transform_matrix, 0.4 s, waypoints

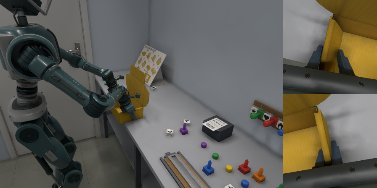R 511 -155 781, 40 -1 -92, 1 -100 2, 9. L 502 71 803, 38 1 -93, 3 -100 0, 36. Base. Camera 108 -1113 1456, 38 81 -44, 90 -43 0
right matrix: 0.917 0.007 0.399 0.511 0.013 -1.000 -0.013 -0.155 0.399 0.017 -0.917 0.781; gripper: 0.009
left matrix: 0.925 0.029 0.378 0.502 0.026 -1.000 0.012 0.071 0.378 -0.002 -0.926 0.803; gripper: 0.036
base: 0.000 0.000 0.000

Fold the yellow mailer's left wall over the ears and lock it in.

right matrix: 0.902 0.004 0.432 0.511 0.027 -0.999 -0.046 -0.156 0.431 0.053 -0.901 0.769; gripper: 0.001
left matrix: 0.909 0.028 0.415 0.508 0.001 -0.998 0.064 0.081 0.416 -0.058 -0.907 0.791; gripper: 0.021
